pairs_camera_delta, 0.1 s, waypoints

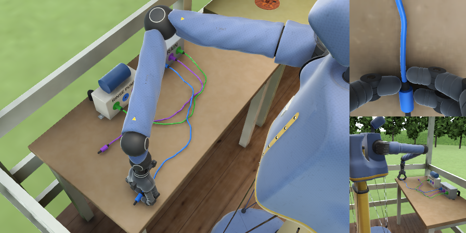R -130 316 1345, -5 64 77, 78 50 -37, 11, tips 0 -20 158, 15 7 159, -15 19 160. Base. Camera 1274, 0 -59 -81

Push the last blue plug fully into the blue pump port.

position x=+0 y=+0 z=+1 rotation rx=+0.1 ry=+0.1 rz=+0.6 thumb thumb_x=+0 thumb_y=-1 thumb_z=+0 index index_x=+0 index_y=-3 index_z=+1 middle middle_x=+0 middle_y=+0 middle_z=+0 | base forward=+0 left=+1 turn_left=+0.0
